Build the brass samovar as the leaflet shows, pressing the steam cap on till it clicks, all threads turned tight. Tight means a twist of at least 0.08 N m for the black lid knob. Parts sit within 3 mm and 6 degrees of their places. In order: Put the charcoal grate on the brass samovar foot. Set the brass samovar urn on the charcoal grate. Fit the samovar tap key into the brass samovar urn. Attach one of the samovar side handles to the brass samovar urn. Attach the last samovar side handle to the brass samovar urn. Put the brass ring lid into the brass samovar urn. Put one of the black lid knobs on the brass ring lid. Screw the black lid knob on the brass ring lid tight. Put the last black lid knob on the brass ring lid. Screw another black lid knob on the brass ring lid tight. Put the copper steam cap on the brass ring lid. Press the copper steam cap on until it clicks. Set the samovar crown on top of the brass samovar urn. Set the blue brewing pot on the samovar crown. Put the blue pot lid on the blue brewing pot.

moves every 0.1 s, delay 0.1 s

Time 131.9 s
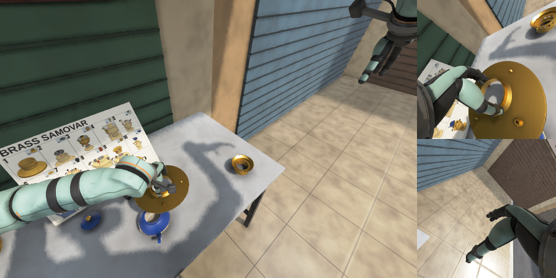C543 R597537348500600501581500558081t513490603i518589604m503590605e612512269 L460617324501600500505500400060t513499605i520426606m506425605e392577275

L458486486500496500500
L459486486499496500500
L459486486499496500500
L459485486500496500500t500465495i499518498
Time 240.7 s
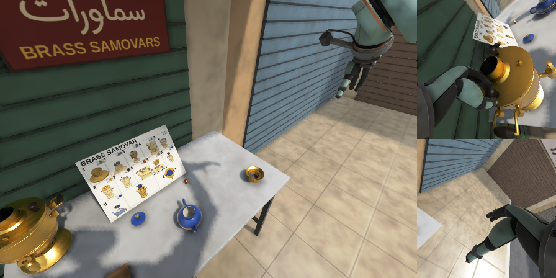C537 R596541361500600500581499558081t513490603i518589604m503590605e607512279 L331625306500600500468500405027t512481605i521441605m506441605e366575228

L500498499499463500500
L501498498500452500500
L503497499501452500500
L503498500501454500500t501501500
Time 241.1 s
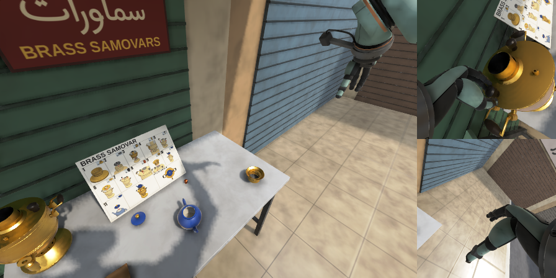C537 R596541361501600500581499558081t513490603i518589604m503590605e607512279 L331625306500600498513498401028t512481605i521440605m506441605e364568219

L502499500501454500500e499483506
L501498500501452500500
L500498500501449500500
L499498499501446501500
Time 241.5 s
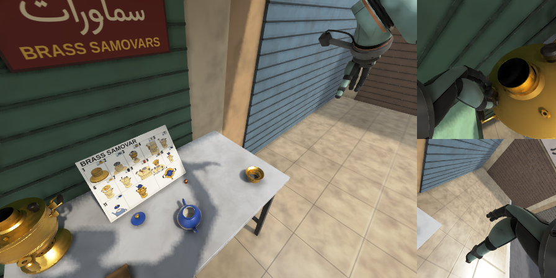C537 R596542361500600500581499558081t513490603i518589604m503590605e606512280 L331625306501600499580499441028t513481605i521440605m506441605e363559221

L499497499500446501500
L501497499500446500500
L502498499499445500500
L502499500499450500500
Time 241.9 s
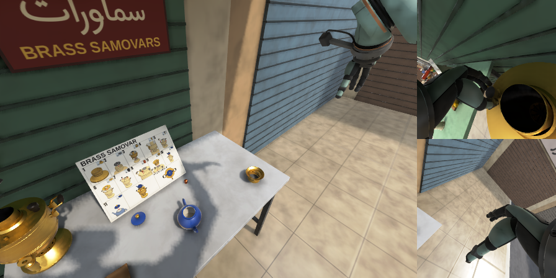C537 R596542361500600500581499558081t513490603i518589604m503590605e606512280 L331625306500600501598500518028t513481605i521440605m506441605e365569234

L502498500499469500500
L502498499
hold
hold
